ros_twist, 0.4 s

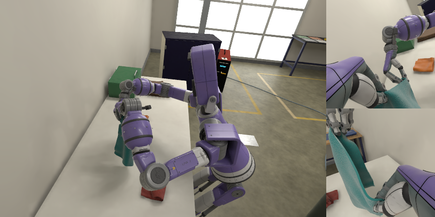R 524 -103 243, -47 35 -81, 70 71 -10, 0, tips 16 40 125, 21 52 126, 4 48 126, -12 47 121. L 502 33 369, 9 -23 -97, -53 81 -24, 0, tips 16 -41 125, 22 -50 126, 5 -49 127, -13 -46 122. Base. Camera 318 872 991, -1 -84 -54, -99 -5 9

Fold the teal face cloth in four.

right_twist: {linear: {x: 0.037, y: -0.056, z: 0.033}, angular: {x: -0.24, y: -0.24, z: -0.27}}
right_gripper: {position: 0.000}
right_thumb: {thumb_x: 0.000, thumb_y: 0.000, thumb_z: 0.000}
right_index: {index_x: 0.000, index_y: 0.000, index_z: 0.000}
right_middle: {middle_x: 0.000, middle_y: 0.000, middle_z: 0.000}
right_ring: {ring_x: 0.000, ring_y: 0.000, ring_z: 0.000}
left_twist: {linear: {x: 0.049, y: -0.004, z: -0.027}, angular: {x: 0.08, y: 0.04, z: 0.40}}
left_gripper: {position: 0.000}
left_thumb: {thumb_x: 0.000, thumb_y: 0.000, thumb_z: 0.000}
left_index: {index_x: 0.000, index_y: 0.000, index_z: 0.000}
left_middle: {middle_x: 0.000, middle_y: 0.000, middle_z: 0.000}
left_ring: {ring_x: 0.000, ring_y: 0.000, ring_z: 0.000}
cmd_vel: {linear: {x: 0.000, y: 0.000}, angular: {z: 0.000}}
